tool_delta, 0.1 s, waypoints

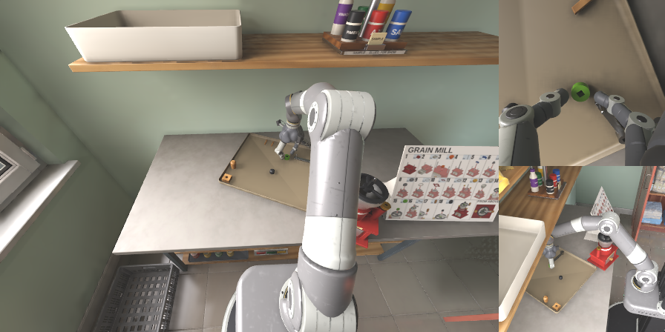R 199 636 676, 3 100 2, 86 -4 51, 39, tips 0 -33 176, 30 125 157, 0 30 178, -30 125 157. Base. Camera 1504, 0 73 68, 100 0 0

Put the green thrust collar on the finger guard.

R500500508500499500501t500500500i500500500m500500500r500500500 B500500500
